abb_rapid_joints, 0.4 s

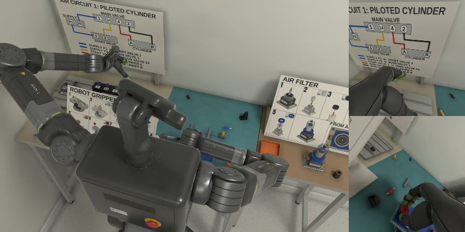R joints 48 30 -83 126 15 -92 81, 343 -38 84, 0 2 -100, 99 12 0, 17, tips 14 29 124, 24 61 125, 7 62 126, -10 43 56, -22 42 51. L joints -41 124 21 111 48 -24 125, 531 303 271, 29 -51 -81, -86 -50 0, 96, tips 15 12 123, 21 -106 124, 4 -106 125, -13 -107 122, -28 -104 102. Torso joints 380. Base. Camera -355 -198 1159, 61 19 -77, 30 -95 0
T_ROB_R: MoveAbsJ [48.4,30.3,-83.3,126.4,15.3,-92.3,81.1], vmax, fine, tool0;
T_ROB_R: g_MoveTo 16.9;
T_ROB_R: Set_thumb [14.5,29.4,124.5];
T_ROB_R: Set_index [23.6,61.0,125.5];
T_ROB_R: Set_middle [6.6,61.6,125.6];
T_ROB_R: Set_ring [-10.5,43.2,55.6];
T_ROB_R: Set_little [-22.0,41.5,51.1];
T_ROB_L: MoveAbsJ [-41.3,123.9,21.4,110.8,48.4,-23.6,124.6], vmax, fine, tool0;
T_ROB_L: g_MoveTo 96.0;
T_ROB_L: Set_thumb [15.0,12.0,123.1];
T_ROB_L: Set_index [21.1,-105.7,124.2];
T_ROB_L: Set_middle [4.0,-106.2,125.3];
T_ROB_L: Set_ring [-12.5,-106.9,121.5];
T_ROB_L: Set_little [-28.1,-104.4,102.2];
Set_torso [380.0];
Set_base [0.0,0.0,0.0];

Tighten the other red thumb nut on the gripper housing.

T_ROB_R: MoveAbsJ [44.0,21.5,-79.8,122.2,10.6,-110.9,95.1], vmax, fine, tool0;
T_ROB_R: g_MoveTo 2.0;
T_ROB_R: Set_thumb [16.6,41.9,121.3];
T_ROB_R: Set_index [22.3,54.8,123.5];
T_ROB_R: Set_middle [6.3,55.3,123.2];
T_ROB_R: Set_ring [-10.7,43.6,55.4];
T_ROB_R: Set_little [-21.2,40.7,51.8];
T_ROB_L: MoveAbsJ [-41.3,123.9,21.5,110.9,48.4,-23.7,124.7], vmax, fine, tool0;
Set_base [-0.1,0.0,0.0];
